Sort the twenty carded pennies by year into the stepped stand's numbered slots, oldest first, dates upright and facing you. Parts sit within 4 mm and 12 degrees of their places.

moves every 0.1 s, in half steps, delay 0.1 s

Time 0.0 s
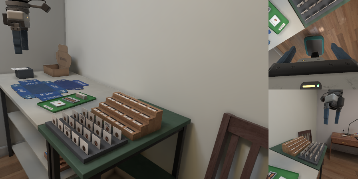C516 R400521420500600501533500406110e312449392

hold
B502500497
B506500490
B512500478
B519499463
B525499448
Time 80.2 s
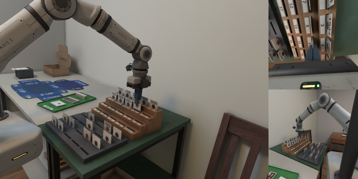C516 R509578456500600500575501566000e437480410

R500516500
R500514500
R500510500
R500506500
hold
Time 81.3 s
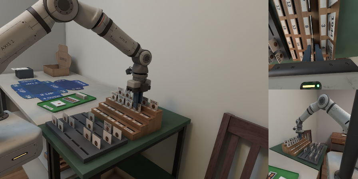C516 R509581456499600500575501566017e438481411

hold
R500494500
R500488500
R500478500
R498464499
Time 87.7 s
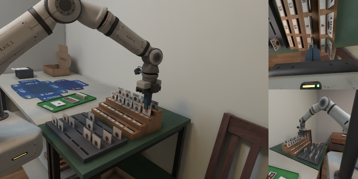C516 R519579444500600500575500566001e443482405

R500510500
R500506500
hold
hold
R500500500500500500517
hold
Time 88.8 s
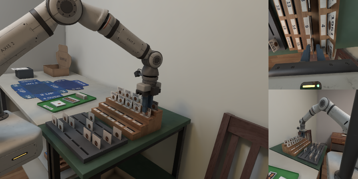C516 R519581444500600500575500566018e443483405

R500496500
R500492500
R500482500
R498474499
R491470498
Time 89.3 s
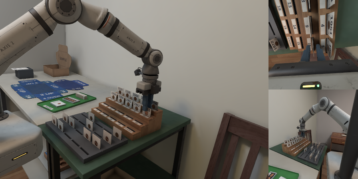C516 R519578444500600500575500566018e442482405

R480474495
R452482489500498500500
R421494482
R395504477
R382516474500498500500
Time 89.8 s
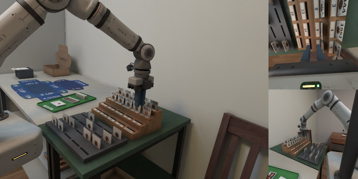C516 R505574441501600500574499567018e432471401

R375526471
R375532469499498502500
R375534471499498502500
R379534470
R388532474500498500500
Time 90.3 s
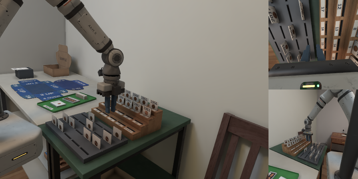C516 R473582434500600500573500568018e415460397

R403528477
R435520485
R465512492
R489504497
hold
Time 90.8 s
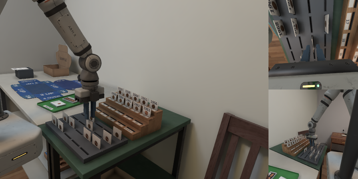C516 R458587430501600500573500569018e409456395

hold
R500500500
R500502500
R500510502
R499520502500498500500
R499528502
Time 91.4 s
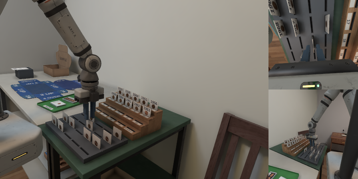C516 R458588430500600500573500569018e410457396

R498532500
R500526500
R500518500500500500495
hold
hold
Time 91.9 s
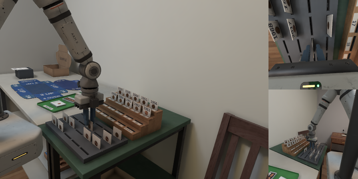C516 R458594431500600500572500569014e414460399

R502500500500500500496
hold
R500500500500500500497
hold
R500498500500500500497
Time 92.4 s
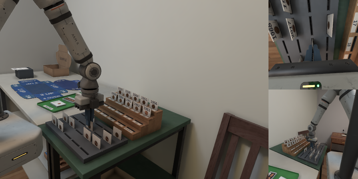C516 R458594430500600500572500569001e414460399

hold
hold
hold
R500492500
R500480500500502500500
R501458504500508500500
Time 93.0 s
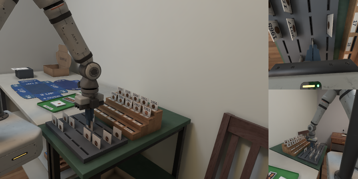C516 R458593430500600500572500569000e413459398

R500440510500520500500
R504436526500548500500
R508444541500576500505
R512466555500596500500
R514484563500606500500
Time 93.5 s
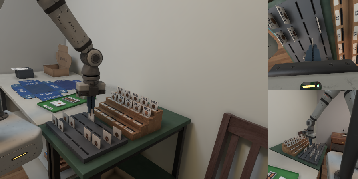C516 R460580437500600500593500536001e407456396

R514496565500612500490
R514500566500614500500
R513500567500614498500
R514500566500614498500
R514500566500614500500
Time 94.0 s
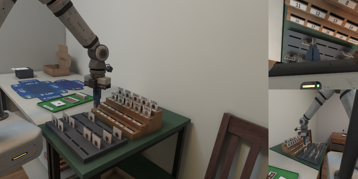C516 R463579453500600499582500442000e411461405

R514500565502614500500
R512500565501612498500
R512500565501612498500
R514500566500614500500
R514500565500612500500
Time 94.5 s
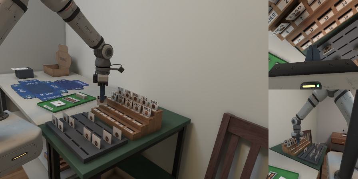C516 R466579470500600500496500400000e415467415

R513506559500604500500
R511510551501594498500
R509512535501566498500
R503510520502538500500
hold
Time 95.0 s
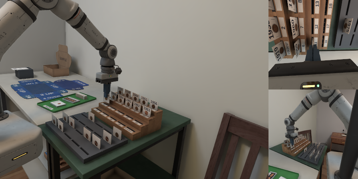C516 R469581483500600500428500430000e418473422

R500502500500504500500
hold
R500500500
hold
R500504498
R500510498500502500500
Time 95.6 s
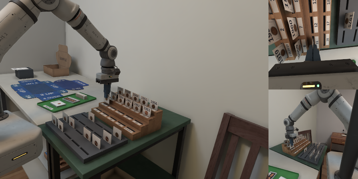C516 R469581483500600500426500433000e418473422

R500514498
R502516500
R500516500
R500514500
R500508500
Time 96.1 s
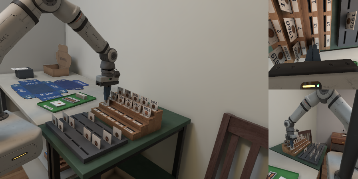C516 R469585483500600500425500434000e419475423

R500504500
R500502500
hold
hold
R500500500
R500500500500500500517
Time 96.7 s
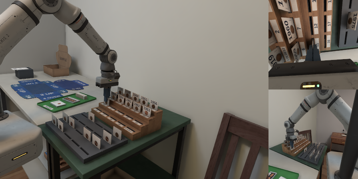C516 R469586483500600500425500434000e419475423

hold
hold
hold
R500498500
R500492500
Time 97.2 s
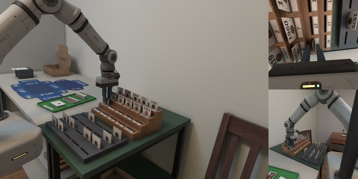C516 R469586483500600500425500434017e419475423

R500484500
R500470498
R497462495
R486468479
R473484459500498500500
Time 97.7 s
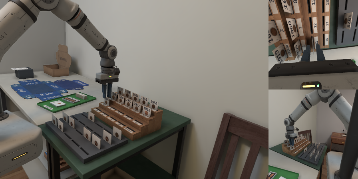C516 R468580481500600500425500434017e417471420

R456494431
R440498410
R431498396500498500500
R428500392
R427500390
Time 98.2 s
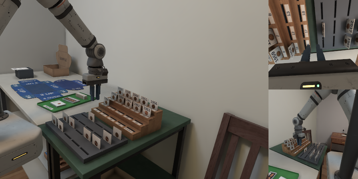C516 R454579459500600500426501433017e406459406

R427502390499498502500
R427506390
R430514394500498500500
R437528402500498500500
R444538417
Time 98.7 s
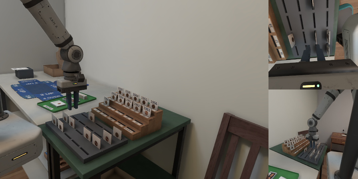C516 R436582432500600501427501432017e393451389

R464534445498498500500
R480520470
R493508489
hold
R500500500
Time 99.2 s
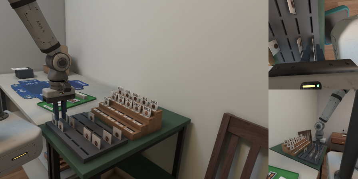C516 R430587424500600500428500431017e393450388

hold
R500502500
R500510500
R500518500
R500526500
R502530500
